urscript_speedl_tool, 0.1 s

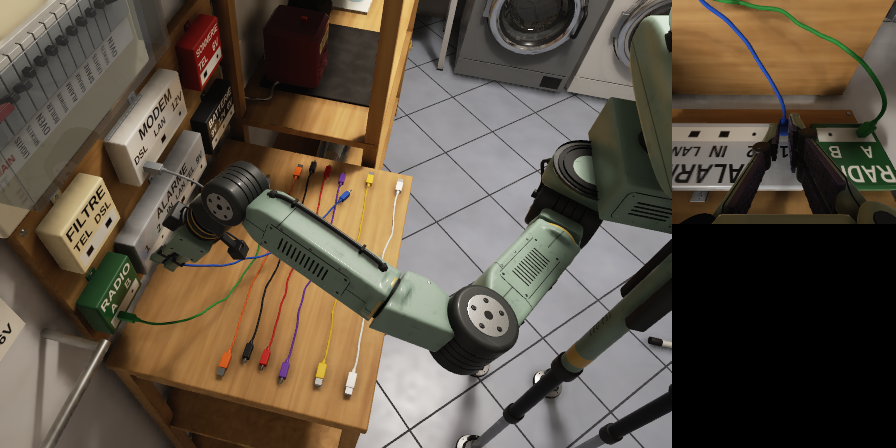R -243 712 468, -56 82 13, -22 0 -98, 11. Base. Camera 873, 5 79 61, 100 -6 0

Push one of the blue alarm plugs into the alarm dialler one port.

speedl(in_tool([-0.014, 0.003, 0.016, 0.00, 0.00, 0.00]), a=5)
rq_move(255)
set_base([0.000, 0.000, 0.00])
